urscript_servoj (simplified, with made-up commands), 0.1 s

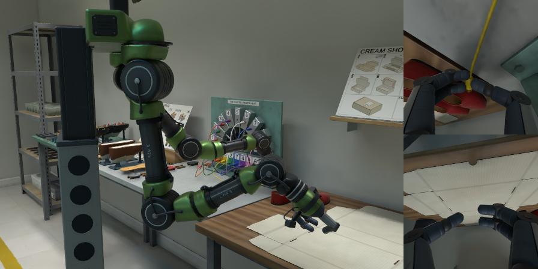R joints 35 0 121 0 -69 -132, 516 -440 124, 55 20 -81, -35 94 0, 23, tips 0 -20 130, 12 20 130, -12 20 130. L joints 0 33 65 -17 -67 -119, 737 212 32, 14 -30 -94, 62 77 -15, 3, tips 0 8 126, 12 -10 131, -12 -14 130. Torso joints 597. Base. Camera -95 -1270 564, 30 94 -17, 95 -31 -1
right: servoj([0.6045, -0.0073, 2.1153, -0.0016, -1.2063, -2.2966])
right: rq_move(209)
right: set_thumb([0.000, -0.020, 0.130])
right: set_index([0.012, 0.020, 0.130])
right: set_middle([-0.012, 0.020, 0.130])
left: servoj([0.0067, 0.5729, 1.1395, -0.2893, -1.1717, -2.0823])
left: rq_move(249)
left: set_thumb([0.000, 0.008, 0.126])
left: set_index([0.012, -0.010, 0.131])
left: set_middle([-0.012, -0.014, 0.130])
set_torso([0.597])
set_base([0.000, 0.000, 0.0000])

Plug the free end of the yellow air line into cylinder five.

right: set_index([0.012, 0.020, 0.131])
right: set_middle([-0.012, 0.019, 0.130])
left: servoj([0.0001, 0.5777, 1.1411, -0.2912, -1.1801, -2.0776])
left: rq_move(255)
left: set_thumb([0.000, -0.007, 0.116])
left: set_index([0.012, 0.005, 0.121])
left: set_middle([-0.012, 0.001, 0.122])
set_base([0.000, 0.000, -0.0001])
